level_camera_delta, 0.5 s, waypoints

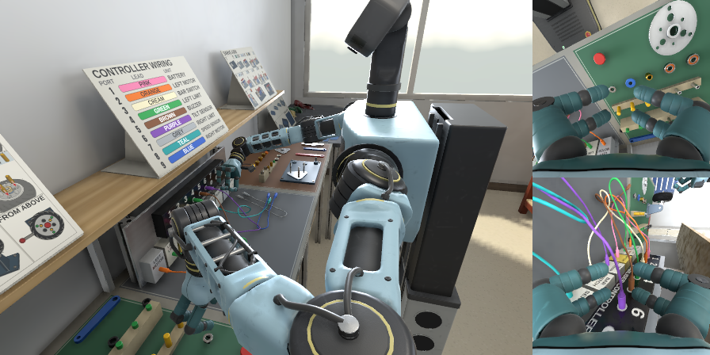R -178 510 958, -28 43 -86, -12 -90 -41, 26, tips 19 -21 109, 19 21 109, -19 21 109, -19 -21 109. L -121 489 389, 0 100 0, -64 0 -77, 26, tips 19 21 109, 19 -21 109, -19 -21 109, -19 21 109. Base. Camera 660, -2 44 90, 100 4 0

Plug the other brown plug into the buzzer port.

R590500443517487518501t500500500i500500500m500501500r500499500 L500500500500499500501t500500500i500500499m500500500r500500500 B500500500
